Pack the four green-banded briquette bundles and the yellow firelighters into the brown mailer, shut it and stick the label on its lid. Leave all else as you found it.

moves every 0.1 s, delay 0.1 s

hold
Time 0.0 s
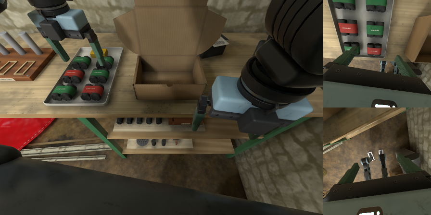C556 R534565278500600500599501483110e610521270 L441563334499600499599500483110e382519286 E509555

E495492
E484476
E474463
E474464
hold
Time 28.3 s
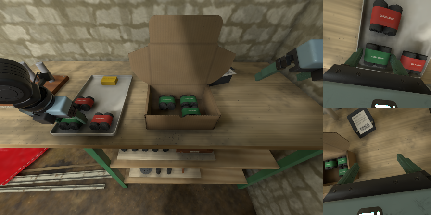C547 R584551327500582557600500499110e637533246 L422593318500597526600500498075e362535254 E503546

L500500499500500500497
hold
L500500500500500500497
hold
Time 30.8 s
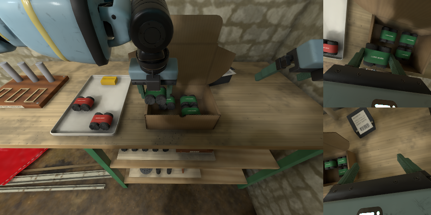C547 R584551327500582557600500499110e637533246 L499569325500597525600500499068e423513294 E503546

L511501502
hold
hold
hold
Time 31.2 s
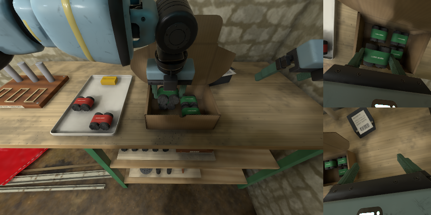C547 R584551327500582557600500499110e637533246 L506570326500597526600500499068e430513295 E503546

L500510500
L500523500
L500540500
L500548500e501522507
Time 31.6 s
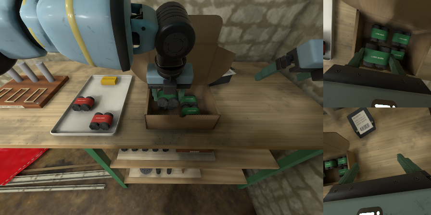C547 R584551327500582557600500499110e637533246 L506575326500597526600500499068e430516296 E503546

L500541500e501517505
L500526500e501511503
L500513500
L500506500500500500509
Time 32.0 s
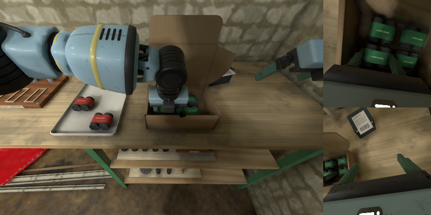C547 R584551327500582557600500499110e637533246 L506591326500597526600500499068e431523298 E503546

hold
hold
hold
L500498500
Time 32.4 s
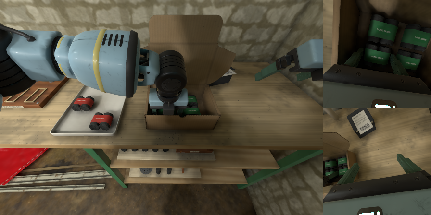C547 R584551327500582557600500499110e637533246 L506593326500597526600500499077e431524298 E503546

L500492499
L500482498
L500466495
L497454494e494475492
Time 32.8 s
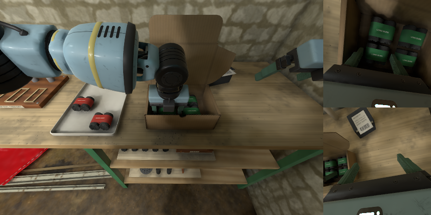C547 R584551327500582557600500499110e637533246 L506587325500597526600500499077e431522298 E503546

L484453494e482473489
L469461495
L453479498
L443495502
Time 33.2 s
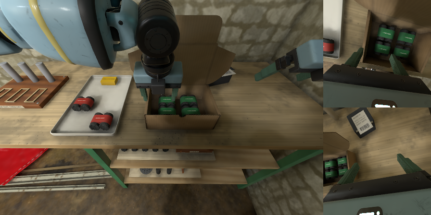C547 R584551327500582557600500500110e637533246 L494569324500597526600500499077e418513293 E503546

L439503508500499500500e446507484
L440505512e451509482
L442506517e456511481
L444508522e464513483
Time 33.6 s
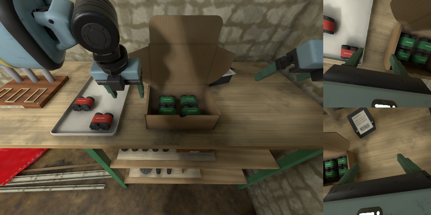C547 R584551327500582557600500500110e637533246 L471570327501597526600499499077e400515287 E503546

L447507529e470514485
L451507535500500501504e479512489
L458507543500499501500e492509497
L467506549500499501504
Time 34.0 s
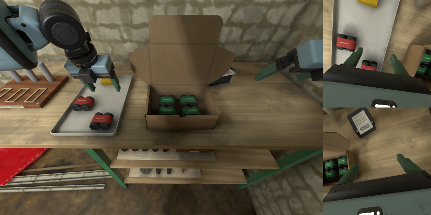C547 R584551327500582557600500499110e637533246 L447574344500597526600500500081e387522281 E503546

L475506554
L481506557501500500503
L485505556
L487505551e534506521
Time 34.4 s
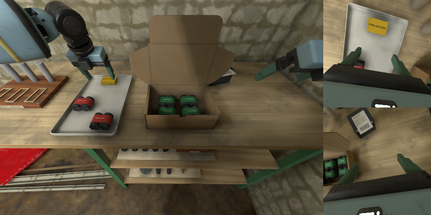C547 R584551327500582557600500499110e637533246 L438576364500597526600500500087e392525286 E503546

L490504538
L495502525
L499500512
L501500504500499500500
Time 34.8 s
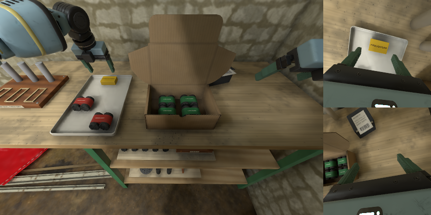C547 R584551327500582557600500499110e637533246 L434577379500597526600500500087e404528293 E503546

hold
hold
hold
hold
L501508502500501500497
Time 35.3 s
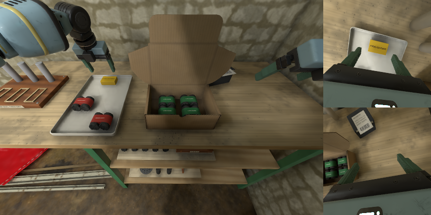C547 R584551327500582557600500499110e637533246 L434577379500597526600500500087e406528293 E503546

L503518504
L503528506500502500500
L503532507501502500497
L502529506
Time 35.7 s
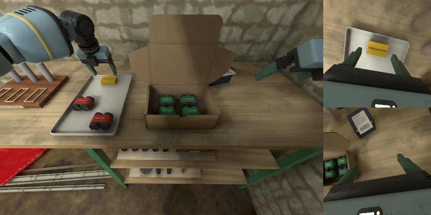C547 R584551327500582557600500499110e637533246 L435584381501597526600500499084e407532294 E503546

L501521505500500500497
L500511504
L500505502500500500497
hold
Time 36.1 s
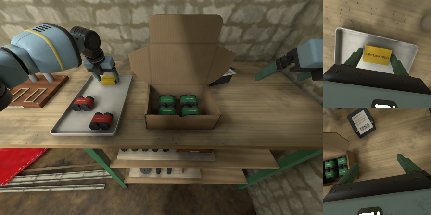C547 R584551327500582557600500499110e637533246 L436593383501597526600500498078e409537296 E503546

L500500500500500500497
hold
L500500500500500500497
hold
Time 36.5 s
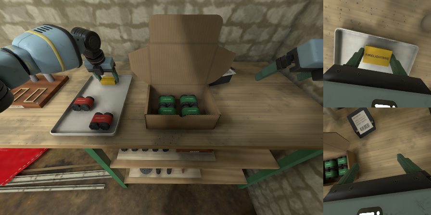C547 R584551327500582557600500499110e637533246 L436594383501597526600500498072e409537296 E503546

L500500500500500500497
hold
L500498500500500500497
L500491499
L501480498e499486498
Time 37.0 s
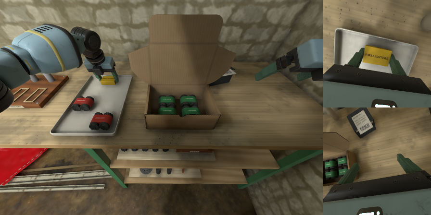C547 R584551327500582557600500499110e637533246 L436593383501597526600500498069e409537296 E503546

L501463495
L503452489
L505461475
L508478463
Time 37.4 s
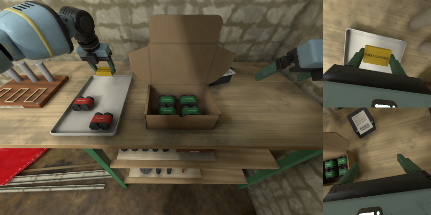C547 R584551327500582557600500499110e637533246 L437577379501596526600500498069e407530294 E503546

L510488455e466485479
L513493447500500500500
L516496442
L522497441
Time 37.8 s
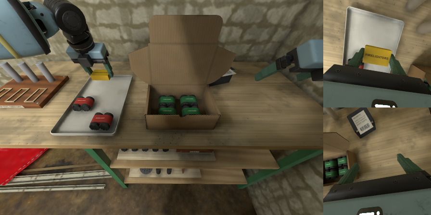C547 R584551327500582557600500500110e637533246 L441572359500596527600500498069e393523286 E503546

L531496446e491490490
L543495458e509487502
L554494471e525487513
L562495483e539489521
